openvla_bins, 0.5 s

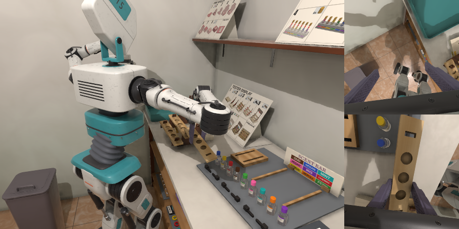R 124 126 1066, -5 86 50, -94 13 -31, 53. L -325 -217 1383, 1 93 36, 100 1 -8, 128. Base. Camera 1407, -1 -93 -36

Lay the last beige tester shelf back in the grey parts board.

154 180 70 136 118 127 79 128 128 128 128 128 128 255 128 128 128
